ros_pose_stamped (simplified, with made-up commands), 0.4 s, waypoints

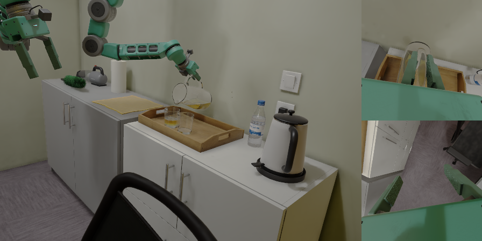R 543 -25 359, 6 33 -94, 92 -39 -8, 104. L -7 612 242, -38 69 -62, 87 49 0, 21. Base. Camera 1405 133 499, -91 26 -31, 25 97 7
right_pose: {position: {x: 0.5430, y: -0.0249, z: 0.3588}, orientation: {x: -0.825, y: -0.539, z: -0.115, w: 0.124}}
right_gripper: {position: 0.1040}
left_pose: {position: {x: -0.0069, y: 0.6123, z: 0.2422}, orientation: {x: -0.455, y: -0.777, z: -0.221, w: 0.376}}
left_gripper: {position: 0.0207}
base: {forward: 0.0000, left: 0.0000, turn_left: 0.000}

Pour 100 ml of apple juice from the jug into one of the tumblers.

right_pose: {position: {x: 0.5429, y: -0.0242, z: 0.3588}, orientation: {x: -0.825, y: -0.539, z: -0.115, w: 0.124}}
left_pose: {position: {x: -0.0026, y: 0.6156, z: 0.2452}, orientation: {x: -0.454, y: -0.775, z: -0.223, w: 0.378}}
left_gripper: {position: 0.0001}
base: {forward: 0.0000, left: 0.0001, turn_left: 0.000}
